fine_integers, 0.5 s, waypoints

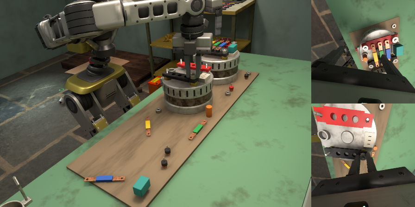R 505 -55 992, 0 -1 -100, 94 34 0, 19. L 390 270 1032, 0 0 -100, 87 -48 0, 110. Base. Camera 890 -689 1338, -56 64 -52, 79 61 -10
50496,-5452,99224,18034,25713,-100,1911,39017,26993,103208,27047,15945,0,11000,0,0,0

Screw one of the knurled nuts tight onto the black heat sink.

50490,-5443,99235,28239,13819,-97,1311,39016,26995,103201,27046,15946,0,11000,-1,-2,0
